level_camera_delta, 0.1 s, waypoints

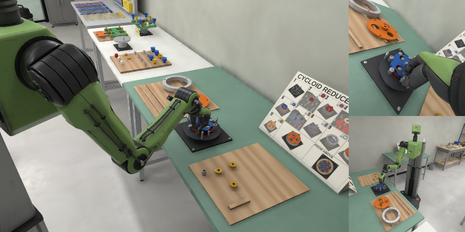R 113 660 882, 0 100 0, 68 0 73, 6, tips 15 36 124, 24 57 125, 6 57 125, -10 43 56. Base. Camera 1570, 1 56 83, 100 -2 0

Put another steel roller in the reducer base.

R500502500500501500494t501509497i499494498m500496498r500499501 B500500500
